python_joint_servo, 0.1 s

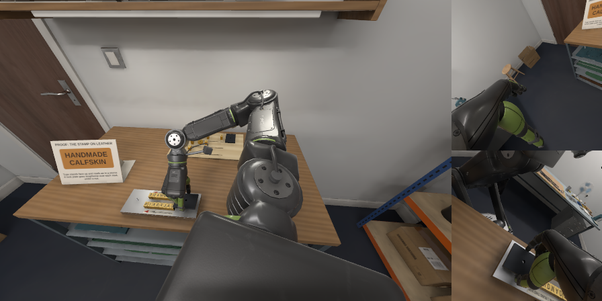R joints 101 85 -120 119 121 -66 -83, 281 -294 57, -4 -1 -100, -25 97 0, 37, tips 15 10 125, 15 78 125, 7 45 64, -11 43 56, -22 42 51. L joints 94 84 -47 124 93 -100 39, 350 351 344, 0 0 -100, -100 0 0, 96, tips 15 12 123, 21 -106 124, 4 -106 125, -13 -107 122, -28 -104 102. Torso joints 380. Base. Head -70 42. Camera 49 -78 555, 25 -70 -67, -94 -34 0
right.servo_j([1.771, 1.477, -2.091, 2.070, 2.112, -1.159, -1.449])
right.gripper.move(0.037)
right.move_thumb(0.015, 0.010, 0.125)
right.move_index(0.015, 0.078, 0.125)
right.move_middle(0.007, 0.045, 0.064)
right.move_ring(-0.011, 0.043, 0.056)
right.move_little(-0.022, 0.042, 0.051)
left.servo_j([1.642, 1.460, -0.823, 2.161, 1.621, -1.751, 0.684])
left.gripper.move(0.096)
left.move_thumb(0.015, 0.012, 0.123)
left.move_index(0.021, -0.106, 0.124)
left.move_middle(0.004, -0.106, 0.125)
left.move_ring(-0.013, -0.107, 0.122)
left.move_little(-0.028, -0.104, 0.102)
torso.move(0.380)
base.move(0.000, 0.000, 0.000)
head.move(-1.222, 0.738)

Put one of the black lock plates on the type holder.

right.servo_j([1.767, 1.478, -2.092, 2.077, 2.108, -1.152, -1.445])
right.gripper.move(0.022)
right.move_thumb(0.015, 0.019, 0.124)
right.move_index(0.016, 0.070, 0.124)
right.move_middle(0.007, 0.045, 0.063)
right.move_ring(-0.010, 0.043, 0.056)
right.move_little(-0.022, 0.042, 0.052)
